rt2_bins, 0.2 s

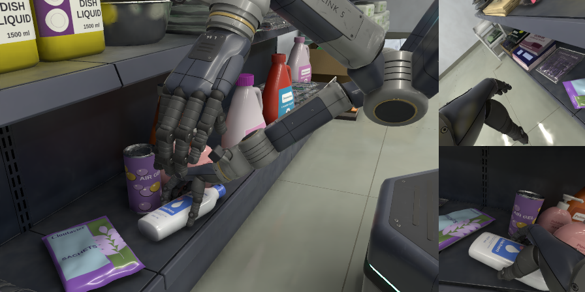R 656 84 29, 28 41 -87, 95 -23 19, 65, tips 17 3 126, 20 82 125, 4 83 125, -13 83 122, -27 87 110. L 459 328 309, 6 -9 -99, -15 -99 8, 96, tips 15 12 123, 21 -106 124, 4 -106 125, -13 -107 122, -28 -104 102. Camera 223 730 487, 42 -83 -37, -90 -44 -2

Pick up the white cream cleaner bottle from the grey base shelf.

0 127 129 130 128 128 128 121 127 128 128 128 128 128 128 128 128 128 128 128 128 128 128 129 128 127 128 128 128 7 128 122 129 128 134 129 128 134 128 128 134 128 128 132 130
